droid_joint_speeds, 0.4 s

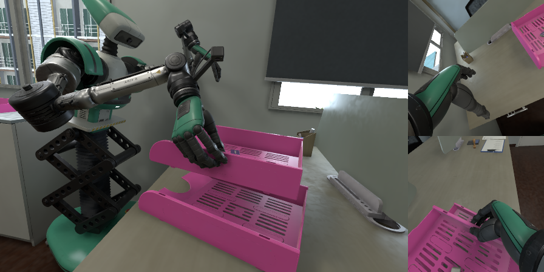R joints 58 55 -28 90 28 -91 122, 648 -474 154, 62 11 -78, -11 -97 -22, 3, tips 16 35 124, 21 53 125, 4 54 125, -13 53 122, -27 51 110. L joints 114 29 -68 105 69 -104 69, 512 31 327, 0 0 -100, -100 0 0, 96, tips 15 12 123, 21 -106 124, 4 -106 125, -13 -107 122, -28 -104 102. Torso joints 165. Camera 671 -852 287, -15 96 -24, 98 17 7

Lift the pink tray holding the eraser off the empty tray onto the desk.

[0.18, -0.35, -0.22, 0.12, -0.17, -0.22, 0.09, 1.00, 0.000, 0.000, 0.000, 0.000, 0.000, 0.000, 0.000, 0.000, 0.000, 0.000, 0.000, 0.000, 0.000, 0.000, 0.000, 0.52, -0.09, -0.15, -0.39, 0.37, 0.02, -0.15, 0.00, 0.000, 0.000, 0.000, 0.000, 0.000, 0.000, 0.000, 0.000, 0.000, 0.000, 0.000, 0.000, 0.000, 0.000, 0.000, -0.001]
